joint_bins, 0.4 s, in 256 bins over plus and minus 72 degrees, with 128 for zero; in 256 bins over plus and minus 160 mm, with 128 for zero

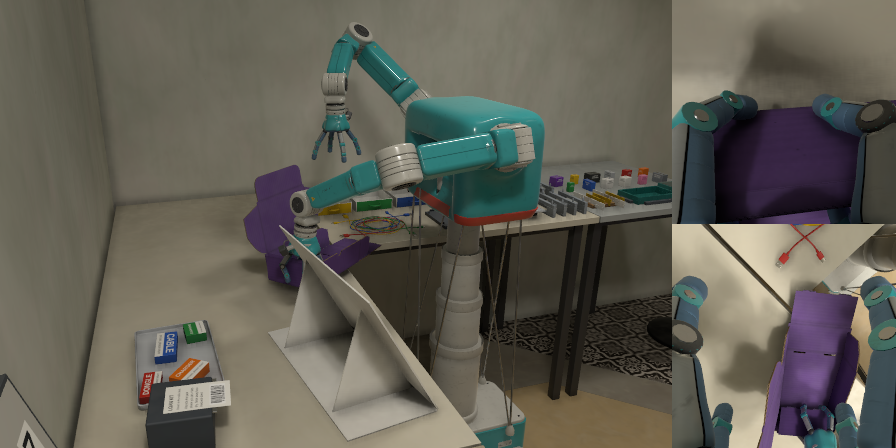R joints 138 70 -123 128 -56 65 152, 332 -228 1114, -2 0 -100, 1 100 0, 126, tips 0 -73 123, 73 0 123, 0 73 123, -73 0 123. L joints 87 27 -101 70 96 -59 -128, 538 99 862, 9 -2 -100, 99 -14 9, 56, tips 0 36 124, 34 0 123, 0 -33 122, -36 0 124. Torso joints 484. Base. Camera 887 1508 1538, -28 -90 -34, -95 31 -1

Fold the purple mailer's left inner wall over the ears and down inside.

128 128 128 128 128 128 128 255 128 128 128 128 128 128 128 128 128 128 128 128 124 126 128 124 126 130 127 110 128 128 128 128 128 128 128 128 128 128 128 128 128 128 128 128
